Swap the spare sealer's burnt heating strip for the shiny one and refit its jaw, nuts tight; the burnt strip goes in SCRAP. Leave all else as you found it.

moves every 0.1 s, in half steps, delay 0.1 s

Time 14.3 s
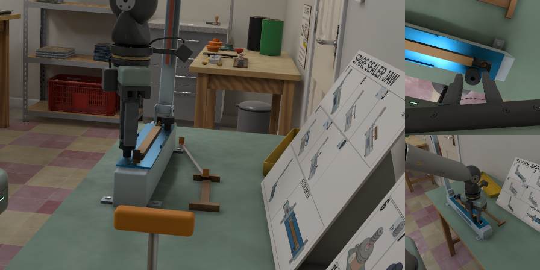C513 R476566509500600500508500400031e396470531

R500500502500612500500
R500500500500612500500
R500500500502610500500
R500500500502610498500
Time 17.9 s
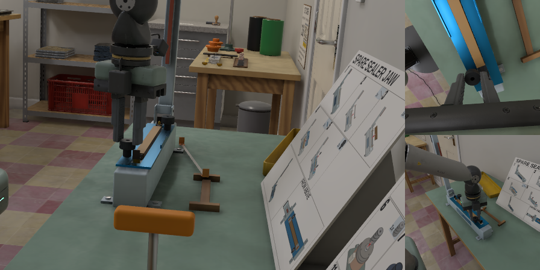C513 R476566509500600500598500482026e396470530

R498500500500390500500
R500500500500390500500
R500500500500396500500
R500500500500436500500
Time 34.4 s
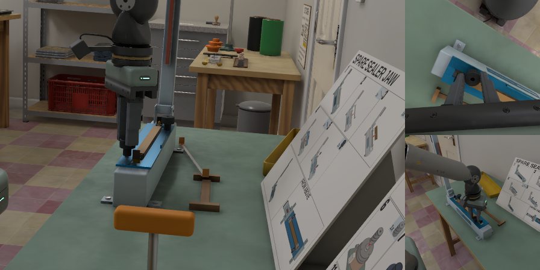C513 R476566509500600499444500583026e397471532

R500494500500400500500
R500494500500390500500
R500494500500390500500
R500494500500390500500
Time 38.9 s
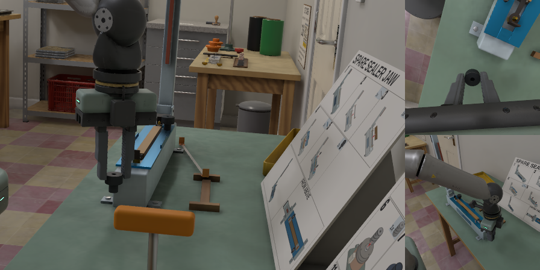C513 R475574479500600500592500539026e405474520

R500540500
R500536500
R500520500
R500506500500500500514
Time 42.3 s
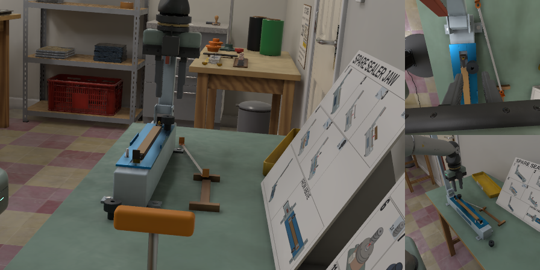C513 R490559565500600500600500496031e408473538

hold
hold
hold
R500512500
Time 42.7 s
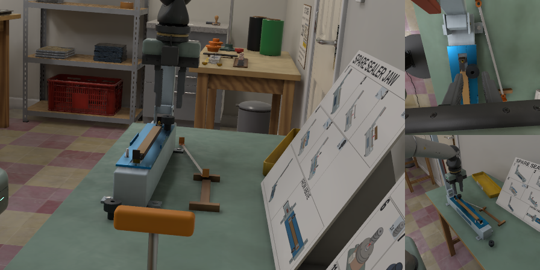C513 R490561565500600500600500496031e409474538

R500526500
R500540500
R500544500
R500538500
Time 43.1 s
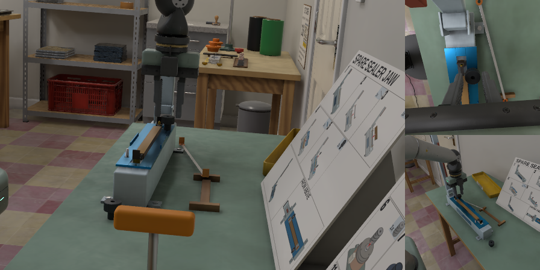C513 R491568565500600500600500496031e411474538

R500526500
R500512500
R500508500500500500469
hold
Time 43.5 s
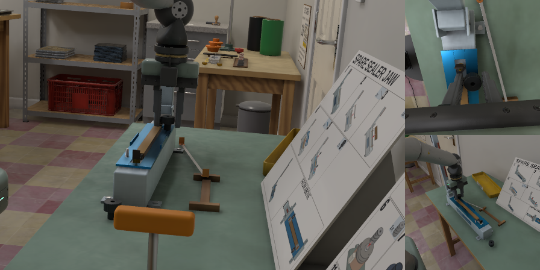C513 R490571565500600500600500496028e412475538

hold
hold
R500508500500494500500
R500508500500464500500
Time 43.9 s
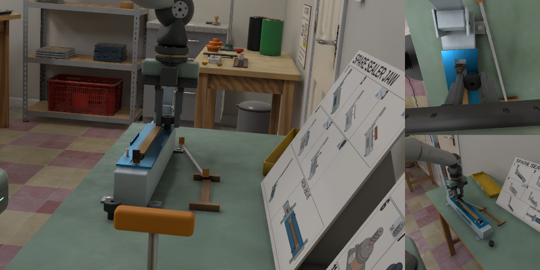C513 R491571565500600500600500496026e413475538

R500508500500430500500
R500508500500414500500
R500508500500410500500
R500508500500410500500
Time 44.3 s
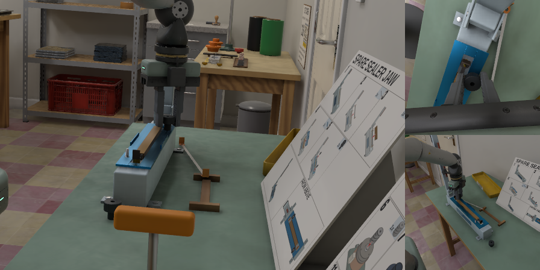C513 R491571565500600500585500553026e413475536

R500508500500410500500
R500504500500410500500
R500500500500410500500
R500500500500412500500
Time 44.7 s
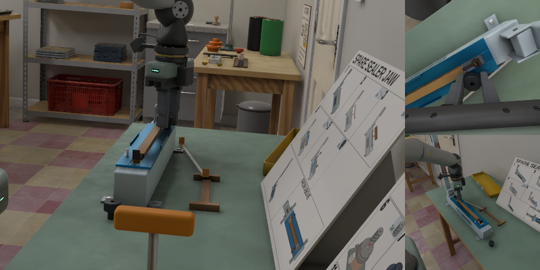C513 R491571565500600500533500594026e413475534

R500500500498418500500
R500500500498448500500
hold
hold
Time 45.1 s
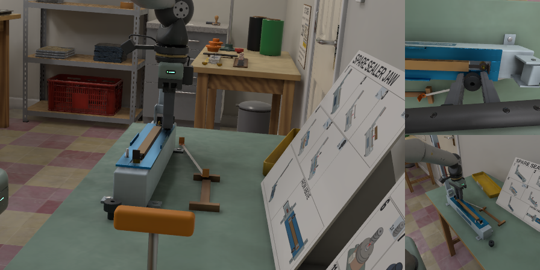C513 R491571565500600500494500600026e414475533

hold
R500500500500500500510
R500500500500500500505
hold
hold
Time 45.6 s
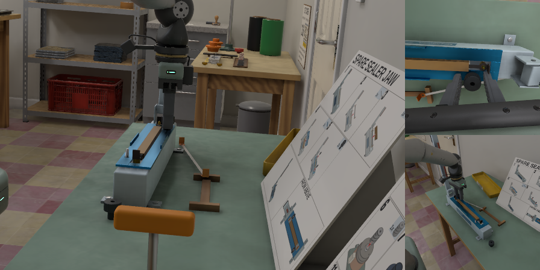C513 R490571565500600500494500600031e414475533

hold
hold
R500490500
R500480500500508500500
R500480500500548500500
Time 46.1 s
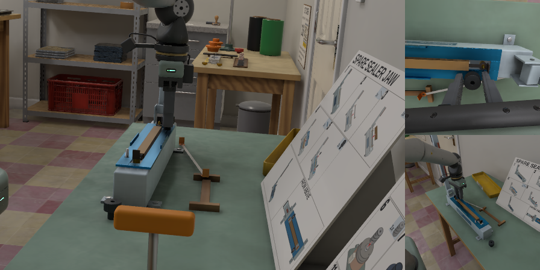C513 R491568565500600500496500600031e413475533

R500486500500590500500
R500494500500608500500
R500498500500612500500
R500500500500614500500
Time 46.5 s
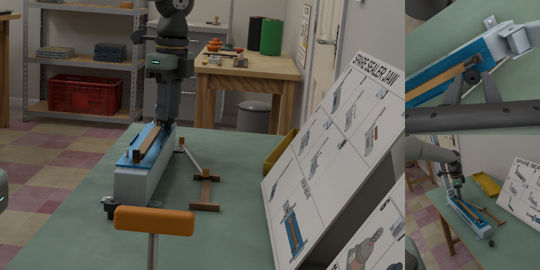C513 R491567565500600500557500582031e412475535

R500500500500614500500
R500500500500612500500
R500500500500612500500
R500500500500614500500
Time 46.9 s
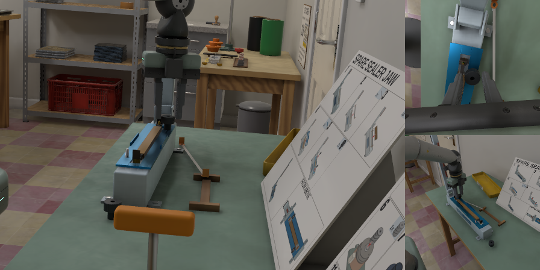C513 R491567565500600500600500499031e411474538

R500500500500614500500
R500500500500612500500
R500500500500612500500
R500500500500614500500
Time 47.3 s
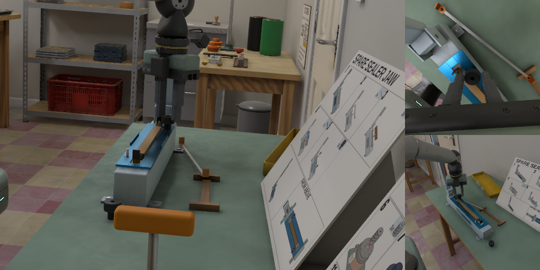C513 R491567565500600500573500431031e410474539

R500500500500614500500
R500500500500612500500
R500500500500612500500
R500500500500612500500
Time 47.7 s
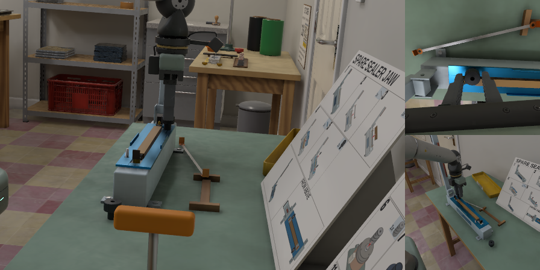C513 R491567565500600500485499401031e410474542

R500500500500606500469
R500502500500566500500
hold
hold
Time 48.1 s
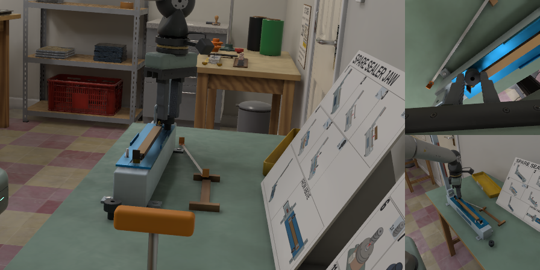C513 R491567565500600500439500421026e410474543

R500500500500492500500
R500500500500456500500
R500500500500416500500
R500500500500398500500
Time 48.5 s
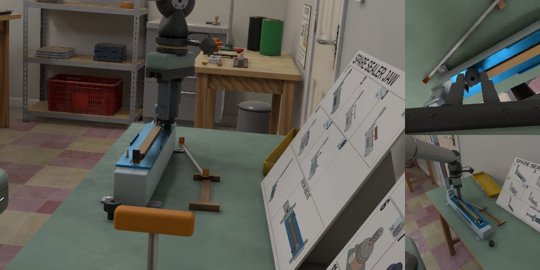C513 R491567565500600500458499409026e410474542

R500500500500396500500
R500500500500396500500
R500500500500396500500
R500500500500394500500
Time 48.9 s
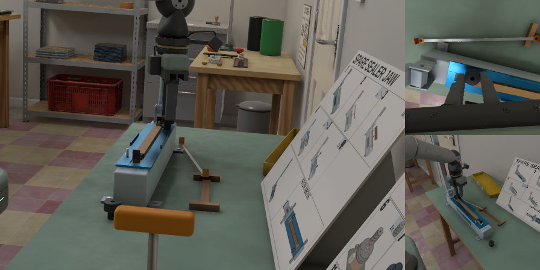C513 R491566565500600500544500410026e410474540

R500500500500394500500
R500500500500394500500
R500500500500394502500
R500500500500396502500
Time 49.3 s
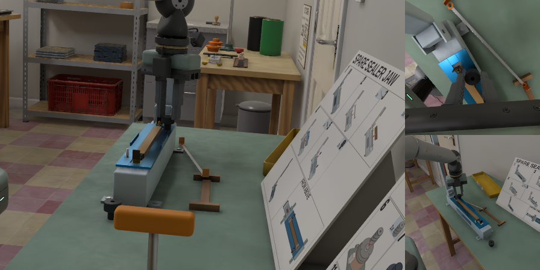C513 R491566565500600500595500470026e411474538

R500500500500396500500
R500500500500396500500
R500500500500394500500
R500500500500394500500
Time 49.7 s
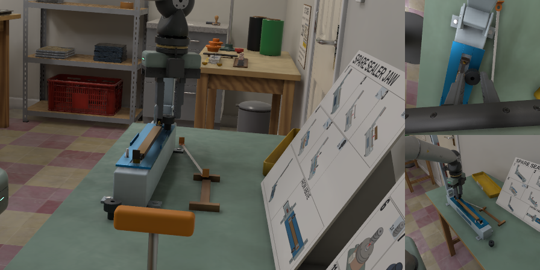C513 R491566565500600500588500547026e411474536

R500500500500396500500
R500500500500396500500
R500500500500402500500
R500500500500438500500
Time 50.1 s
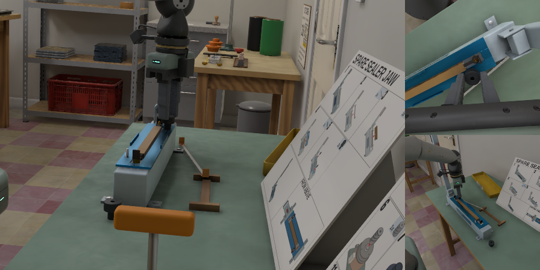C513 R491566565500600500530500595026e412475534

hold
hold
hold
R500500500500500500510
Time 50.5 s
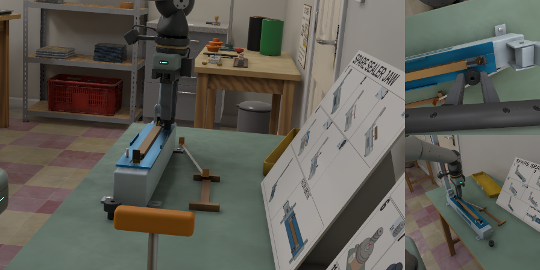C513 R491566565500600500521500598026e412475534

R500500500500500500505
hold
hold
R500502500500524500500
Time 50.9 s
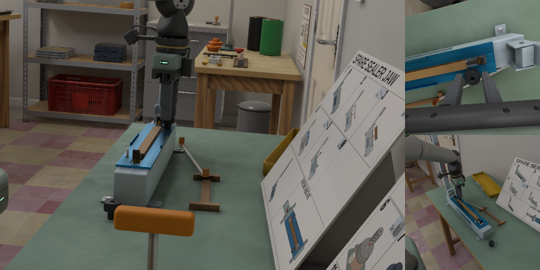C513 R491566565500600500521500598031e412475534

R500502500500566500500
R500500500500594500500
R500498500500604500500
R500500500500606500500
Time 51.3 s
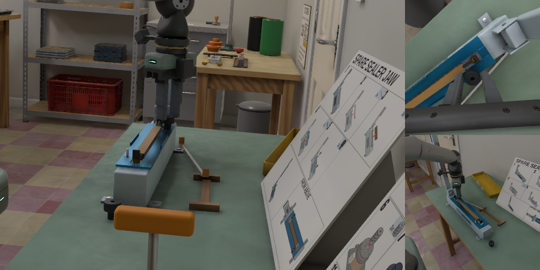C513 R491566565500600500574500567031e411474536

R500500500500606500500
R500500500500604500500
R500500500500604500500
R500500500500606500500
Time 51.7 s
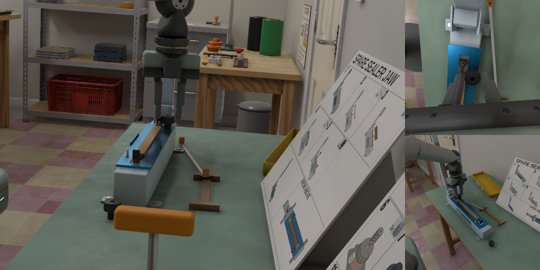C513 R491567565500600500600500494031e411474538

R500500500500606500500
R500500500500604500500
R500500500500604500500
R500500500500606500500
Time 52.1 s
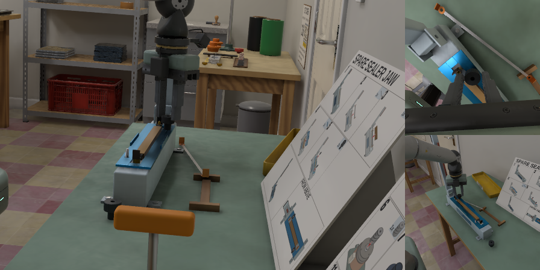C513 R491567565500600500565500424031e410474540

R500500500500606500500
R500500500500604500500
R500500500500604500500
R500500500500604500500
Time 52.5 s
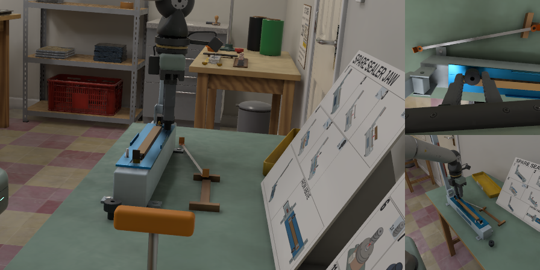C513 R491567565500600499491499400031e410474541

R500500500500606500500
R500500500500582500469
R500500500500538500500
hold
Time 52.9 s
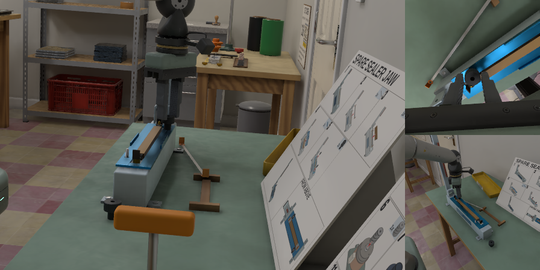C513 R491567565500600500439499421026e410474543

hold
R500500500500476500500
R500500500500434500500
R500500500500404500500
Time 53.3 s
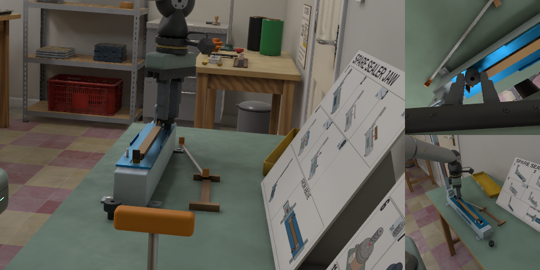C513 R491567565500600499450499413026e410474543

R500500500500396500500
R500500500500396500500
R500500500500396500500
R500500500500394500500
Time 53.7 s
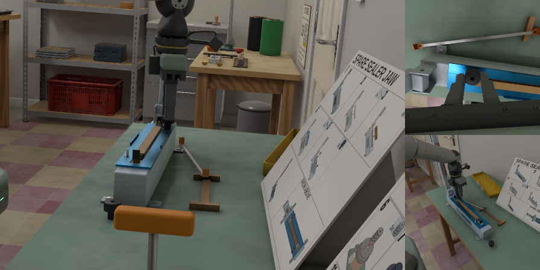C513 R491566565500600500535500406026e410474540

R500500500500394502500
R500500500500396502500
R500500500500396500500
R500500500500394500500
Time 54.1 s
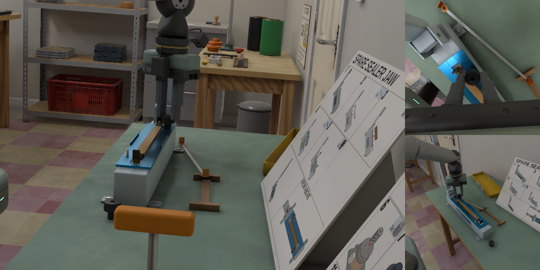C513 R491566565500600500592500460026e411474539

R500500500500394500500
R500500500500396500500
R500500500500396500500
R500500500500394502500
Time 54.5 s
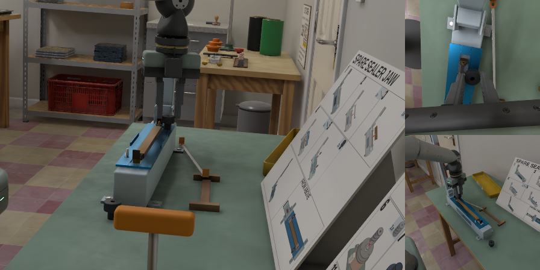C513 R491566565500600500593500538026e411474536

R500500500500394502500
R500500500500394500500
R500500500500396500500
R500500500500418500500
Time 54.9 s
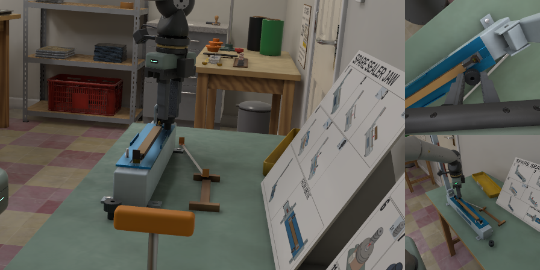C513 R491566565500600500538500593026e412475534

R500500500500460500500
hold
hold
R500500500500500500510
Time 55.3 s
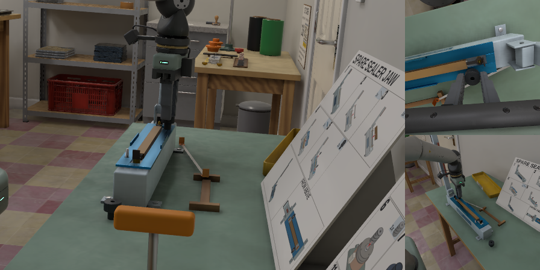C513 R491566565500600500521500598026e412475534

R500500500500500500505
hold
hold
R500500500500508500500
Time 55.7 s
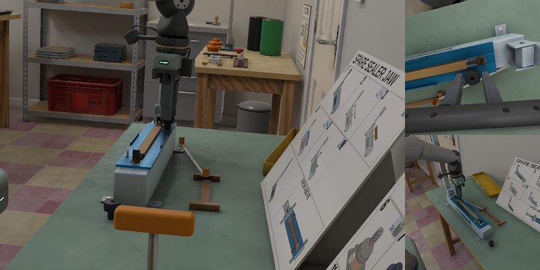C513 R491566565500600500521500598031e412475534

R500500500500544500500
R500500500500584500500
R500500500500602500500
R500500500500604500500
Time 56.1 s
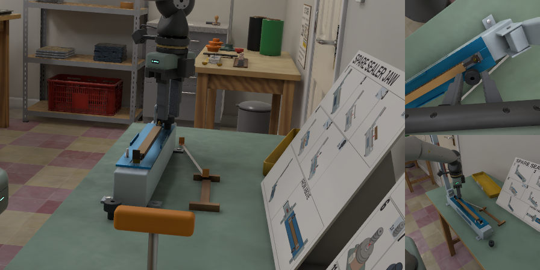C513 R491566565500600500567500574031e412474535

R500500500500606500500
R500500500500606500500
R500500500500604500500
R500500500500604500500
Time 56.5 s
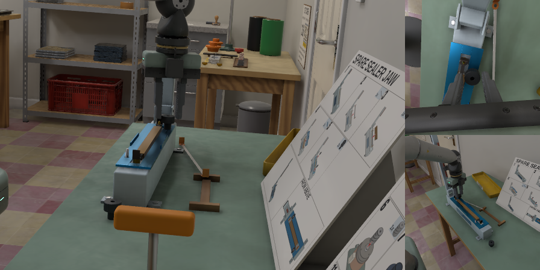C513 R491566565500600500600500503031e411474537

R500500500500604500500
R500500500500604500500
R500500500500606500500
R500500500500606500500
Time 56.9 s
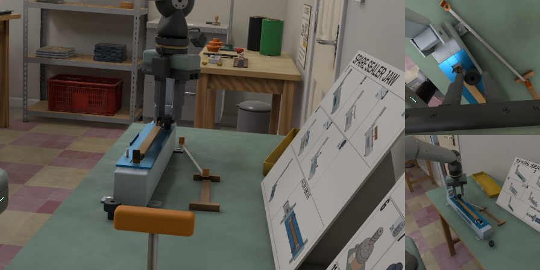C513 R491566565500600500579500438031e410474539

R500500500500604500500
R500500500500604500500
R500500500500606500500
R500500500500606500500
